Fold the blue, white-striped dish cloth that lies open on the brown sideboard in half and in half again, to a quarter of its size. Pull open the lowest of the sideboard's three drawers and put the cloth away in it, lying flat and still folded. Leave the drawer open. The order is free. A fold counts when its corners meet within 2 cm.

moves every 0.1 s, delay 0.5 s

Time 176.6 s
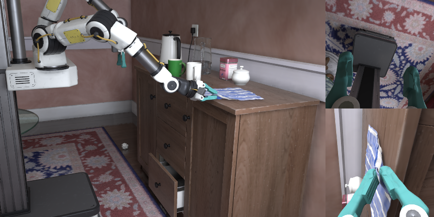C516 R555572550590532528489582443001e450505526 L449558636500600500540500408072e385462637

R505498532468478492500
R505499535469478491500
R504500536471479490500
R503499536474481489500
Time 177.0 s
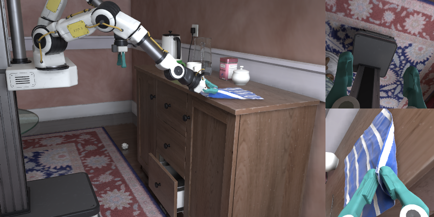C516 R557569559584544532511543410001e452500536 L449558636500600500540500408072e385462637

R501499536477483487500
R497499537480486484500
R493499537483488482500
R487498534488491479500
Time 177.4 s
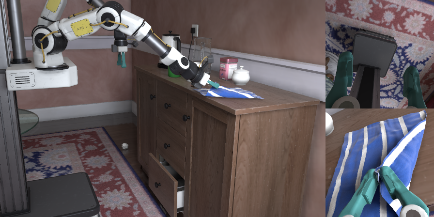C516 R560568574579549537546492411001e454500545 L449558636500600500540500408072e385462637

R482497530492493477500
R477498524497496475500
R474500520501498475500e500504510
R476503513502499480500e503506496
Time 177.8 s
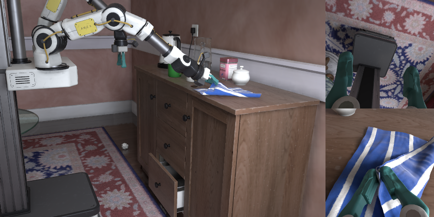C516 R560568587580544540557461428001e455500557 L449558636500600500540500408072e385462637

R481507507502500487500e508512465
R489502504502500492500e507511455
R497495501e503505470
hold
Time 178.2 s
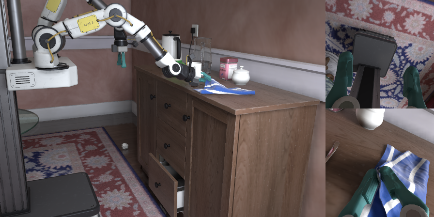C516 R552567598587521544547438437001e454501567 L449558636500600500540500408072e385462637

hold
hold
hold
hold
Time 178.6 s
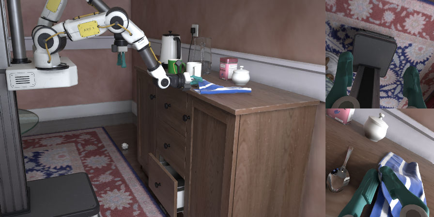C516 R546568601590505544535432435001e456505555 L449558636500600500540500408072e385462637

hold
hold
hold
hold
hold
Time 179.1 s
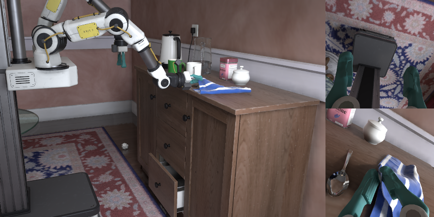C516 R546567601589504545535433435001e456505555 L449558636500600500540500408072e385462637

hold
R496503491500499499500e499498489
R494507483499499499500e499501479
R493512479495499499500e498501477
R494513483491499499500e498501482
R496509490492499499500e498498489
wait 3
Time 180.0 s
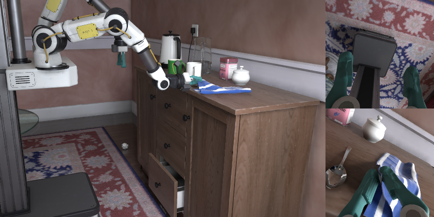C516 R544570596589505545535431437001e457507548 L449558636500600500540500408072e385462637

hold
R499500500500500499513
hold
R499501500500500500500
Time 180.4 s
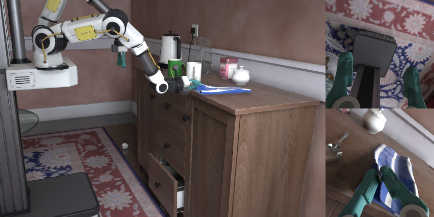C516 R543572593589507546535426443001e456507546 L449558636500600500540500408072e385462637

hold
R500500501
hold
hold
hold
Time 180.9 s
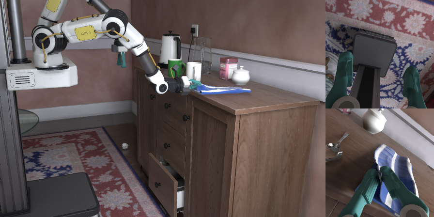C516 R543572593589507546535426443011e456507546 L449558636500600500540500408072e385462637

hold
R490500498e497494491
R482498496501501501500e494491481
R478491491504502504500e489486471
R480484488509504508500e484482465
R489476485515506513500e480481462
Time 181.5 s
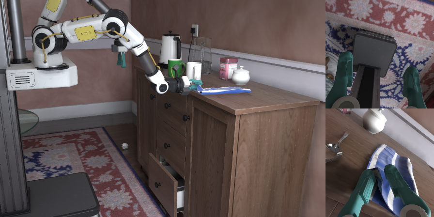C516 R544572593589507546535426443014e457507546 L449558636500600500540500408072e385462637

R498470483520507518500e478476468
R502467481523507520500e477468480
R503467482523507520500
R503467483523508520500e476466494
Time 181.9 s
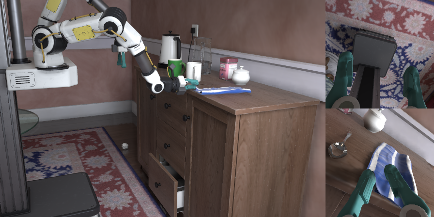C516 R536569590590510543537432437014e453504535 L449558636500600500540500408072e385462637

R503468483522508520500e477466500
R502474486518506516500e481471504
R501482490513504511500e486480504
R500491495
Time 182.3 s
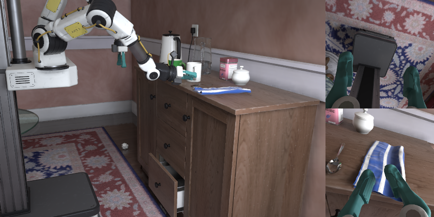C516 R536558583590520539544460419014e445494526 L449558636500600500540500408072e385462637

R500497498502501502500
hold
R499500501
hold
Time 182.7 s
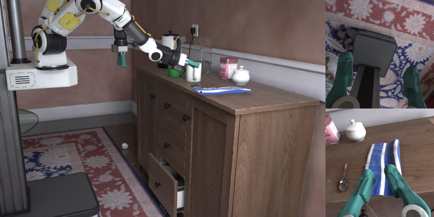C516 R538546577587533538541495409014e438484526 L449558636500600500540500408072e385462637

R501505503499501502522
R506514507498502507500
R513523513496503514500
R518530518493505519500
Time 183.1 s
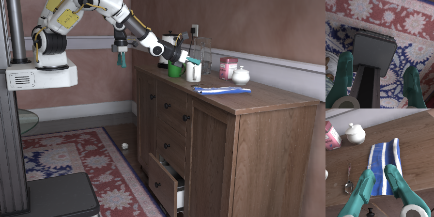C516 R538544576586534538540500408014e437483526 L449558636500600500540500408072e385462637

R521531520492507522500
R522532522491507523500
R520535519492507522500e523531539
R518538518493506519500e524542525
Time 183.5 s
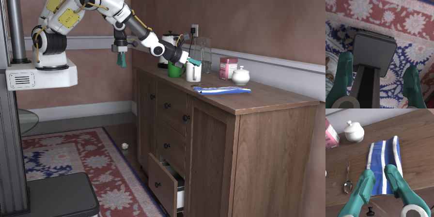C516 R540548578584541536539501408014e441482534 L449558636500600500540500408072e385462637

R515536511495505512500e519542513
R509529507497502506500e512532506
R504519502e505518501
Re502506499
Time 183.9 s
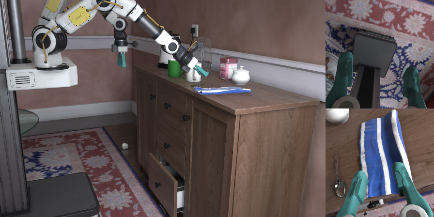C516 R550563587567570523530502405036e450489556 L449558636500600500540500408072e385462637

hold
R499500501
hold
hold
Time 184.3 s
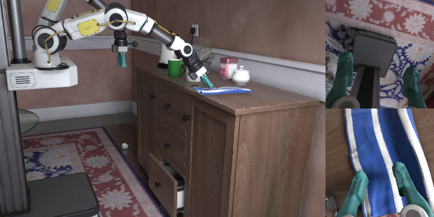C516 R555575591559579516526500404036e456503559 L449558636500600500540500408072e385462637

hold
R499503499
R497506499500500499500
R492506497500497499500e499495489
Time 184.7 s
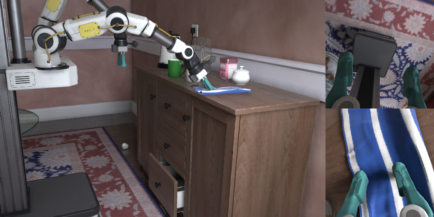C516 R555576591559579516526500404036e456504559 L449558636500600500540500408072e385462637

R487503496500494500500e497491480
R483502493500492500500e496489475
R483502494500491500500
R486502495499493500500
R490502497499495501500
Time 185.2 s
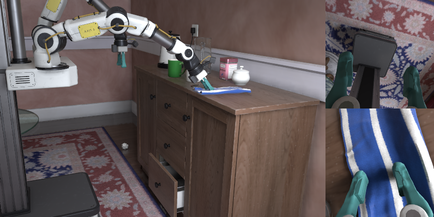C516 R554577590560578517527500404036e456503558 L449558636500600500540500408072e385462637

R494502499500497501500
hold
hold
hold
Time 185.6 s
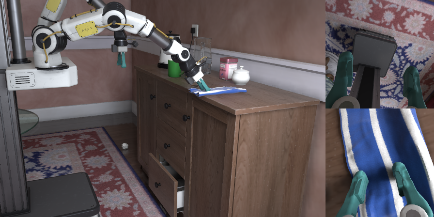C516 R549577588558578523537500407036e455500549 L449558636500600500540500408072e385462637

hold
R497491499497495494532
R494481497494490488500
R487478495488483480500
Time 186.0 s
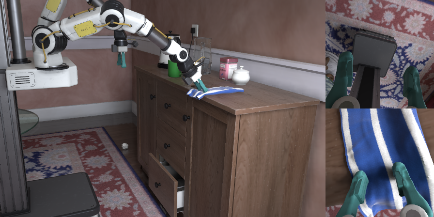C516 R547577587557578525540500408036e454499548 L449558636500600500540500408072e385462637

R480484493482479476500
R476490491479478474500e478467556
R476493489478479474500e482481547
R476498486476480473500e488491533
R476499486475480473500
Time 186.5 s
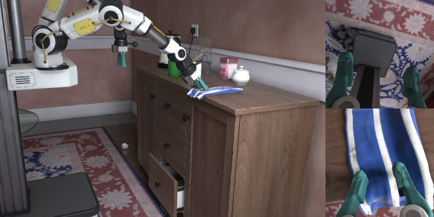C516 R545571586565571527550486415036e451491549 L449558636500600500540500408072e385462637

R481503489478484476500
R487506494483488480500
R490509496486490483500e507508495
R491513496487491485500e511504460
